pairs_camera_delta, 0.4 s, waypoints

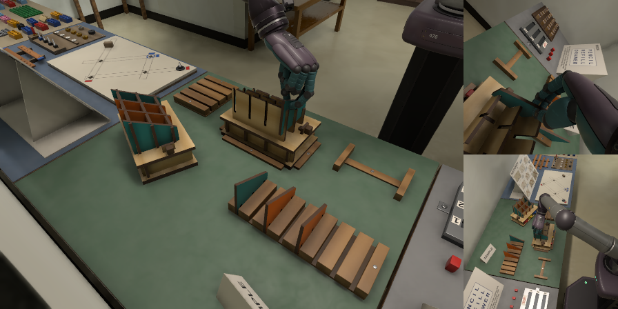R 124 -112 607, -7 84 54, 80 37 -47, 1, tips 15 39 124, 23 54 126, 6 54 125, -10 43 56, -22 42 51. Base. Camera 1277, -2 -72 -69

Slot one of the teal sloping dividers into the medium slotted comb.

position x=+0 y=+5 z=+5 grip=-1 thumb thumb_x=+2 thumb_y=+20 thumb_z=-8 index index_x=-2 index_y=-11 index_z=-4 middle middle_x=+0 middle_y=-9 middle_z=-5 ring ring_x=+0 ring_y=-1 ring_z=+0 little little_x=+1 little_y=-1 little_z=+1
